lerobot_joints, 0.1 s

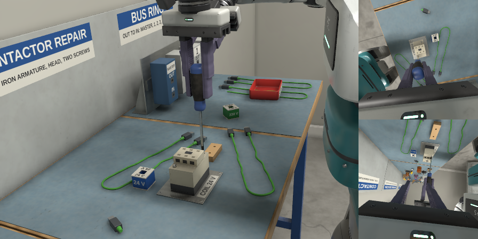R joints 102 78 -96 115 -33 50 119, 431 -146 259, 17 89 -42, -98 19 0, 55. L joints 145 1 -129 94 -30 66 133, 394 -2 213, 0 0 -100, 96 -26 0, 29. Torso joints 387. Base. Camera 218 734 478, 27 -88 -40, -96 -26 -7
{"right_j1.pos": 101.6, "right_j2.pos": 77.5, "right_j3.pos": -95.9, "right_j4.pos": 114.6, "right_j5.pos": -33.1, "right_j6.pos": 49.8, "right_j7.pos": 119.4, "right_grip.pos": 43, "left_j1.pos": 145.0, "left_j2.pos": 1.3, "left_j3.pos": -128.8, "left_j4.pos": 94.3, "left_j5.pos": -30.1, "left_j6.pos": 66.0, "left_j7.pos": 133.1, "left_grip.pos": 23, "t1.pos": 387.0, "forward.pos": 0.0, "left.pos": 0.0, "turn_left.pos": 0.0}

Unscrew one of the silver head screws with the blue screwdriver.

{"right_j1.pos": 101.5, "right_j2.pos": 77.5, "right_j3.pos": -95.9, "right_j4.pos": 114.5, "right_j5.pos": -33.1, "right_j6.pos": 49.8, "right_j7.pos": 119.4, "right_grip.pos": 43, "left_j1.pos": 142.0, "left_j2.pos": 3.6, "left_j3.pos": -124.9, "left_j4.pos": 93.9, "left_j5.pos": -34.9, "left_j6.pos": 68.5, "left_j7.pos": 114.0, "left_grip.pos": 0, "t1.pos": 387.4, "forward.pos": 0.0, "left.pos": 0.0, "turn_left.pos": 0.0}
